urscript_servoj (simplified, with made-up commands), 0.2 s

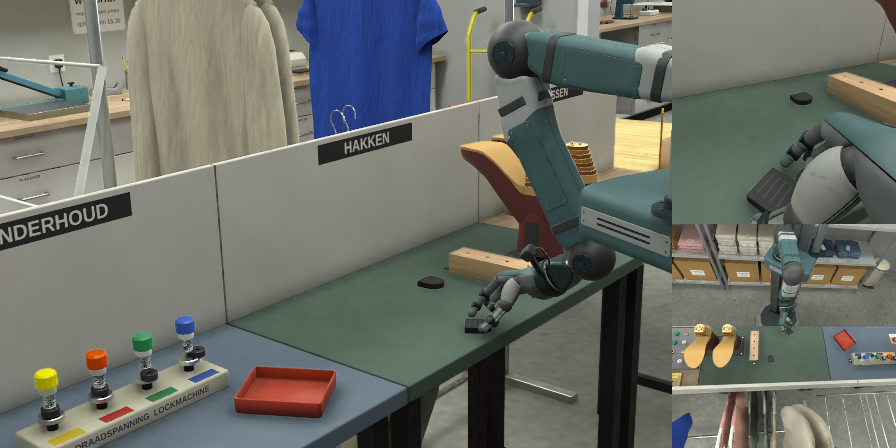R joints -27 73 137 -85 58, 385 205 820, 19 67 -72, 96 -28 0, 37, tips 15 11 125, 15 82 126, 6 43 74. Torso joints 738. Base. Camera -924 1005 1440, 89 -36 -28, -39 -92 -4
servoj([-0.4666, 1.2702, 2.3839, -1.4756, 1.0177])
rq_move(157)
set_thumb([0.015, 0.011, 0.125])
set_index([0.015, 0.082, 0.126])
set_middle([0.006, 0.043, 0.074])
set_torso([0.738])
set_base([0.000, 0.000, 0.0000])

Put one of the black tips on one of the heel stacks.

servoj([-0.4672, 1.2885, 2.3682, -1.4778, 1.0180])
rq_move(168)
set_thumb([0.015, 0.014, 0.125])
set_index([0.015, 0.078, 0.126])
set_middle([0.006, 0.044, 0.074])
set_base([0.000, 0.000, -0.0001])
